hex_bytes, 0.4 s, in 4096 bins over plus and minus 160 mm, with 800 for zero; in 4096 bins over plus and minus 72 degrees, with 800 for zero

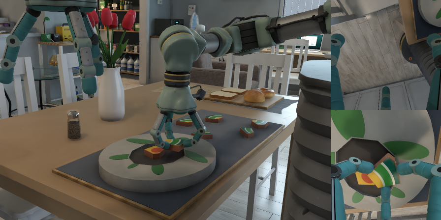R 29 296 764, -1 100 0, 26 0 -97, 42, tips 0 -31 134, 24 14 132, -25 14 132. L -144 83 488, 0 100 0, 40 0 92, 142, tips 0 82 147, 71 -41 147, -71 -41 147. Base. Camera 360, 1 26 97, 100 -2 0

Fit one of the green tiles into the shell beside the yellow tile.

7E681380E80080682DCE48008008008008008007FD7F480E800800800800800800000800800800800800800800800800800800800
